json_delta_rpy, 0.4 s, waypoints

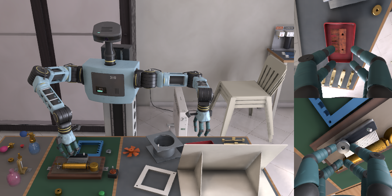R 528 -85 880, -1 0 -100, 40 92 0, 22, tips 18 -19 131, 19 19 131, -19 8 127, -19 -7 127. L 275 551 920, 0 0 -100, -94 -35 0, 31, tips 19 23 131, 19 -24 131, -19 -23 131, -19 23 131. Base. Camera 1536 478 1733, -88 -15 -45, -17 99 0

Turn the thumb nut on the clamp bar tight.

{"right": {"position": {"x": 1.1, "y": 5.7, "z": 0.4}, "rotation": {"roll": -0.3, "pitch": 0.0, "yaw": 18.4}, "grip": 0.30, "thumb": {"thumb_x": 0.0, "thumb_y": -6.5, "thumb_z": -0.1}, "index": {"index_x": 0.0, "index_y": 6.5, "index_z": 0.1}, "middle": {"middle_x": 0.0, "middle_y": 9.5, "middle_z": 1.9}, "ring": {"ring_x": 0.0, "ring_y": -9.9, "ring_z": 1.7}}, "left": {"position": {"x": 0.0, "y": 0.0, "z": 0.1}, "rotation": {"roll": -0.1, "pitch": 0.0, "yaw": -0.5}, "grip": 0.27, "thumb": {"thumb_x": 0.0, "thumb_y": -0.4, "thumb_z": -0.1}, "index": {"index_x": 0.0, "index_y": 0.3, "index_z": 0.4}, "middle": {"middle_x": 0.0, "middle_y": -0.8, "middle_z": -0.1}, "ring": {"ring_x": 0.0, "ring_y": -0.5, "ring_z": -0.1}}, "base": {"forward": 0.2, "left": 0.2, "turn_left": 0.0}}
